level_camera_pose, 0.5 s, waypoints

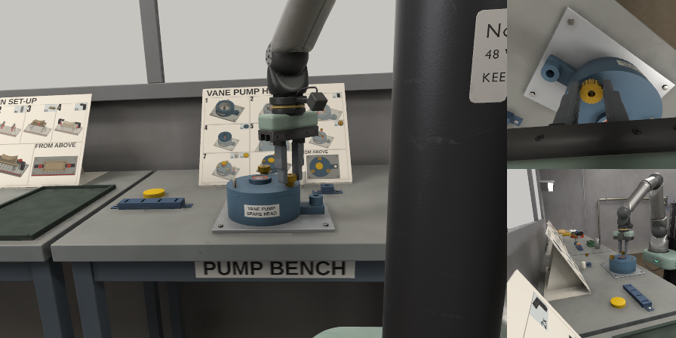R 64 175 696, 0 100 0, -83 0 -56, 26. Camera 272, -1 22 97, 100 4 0
R516544424500600500417500444026

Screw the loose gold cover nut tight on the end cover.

R516544424500600500445500416041
